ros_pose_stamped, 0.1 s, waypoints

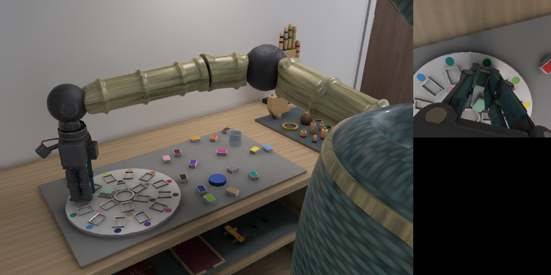R 670 333 46, 0 0 -100, 91 -42 0, 20. Camera -166 452 578, 78 -44 -44, -49 -87 0
pose: {position: {x: 0.6698, y: 0.3333, z: 0.0458}, orientation: {x: -0.842, y: -0.540, z: -0.002, w: 0.002}}
gripper: {position: 0.0199}

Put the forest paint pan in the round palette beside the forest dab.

pose: {position: {x: 0.6700, y: 0.3332, z: 0.0476}, orientation: {x: -0.842, y: -0.540, z: -0.002, w: 0.002}}
gripper: {position: 0.0248}
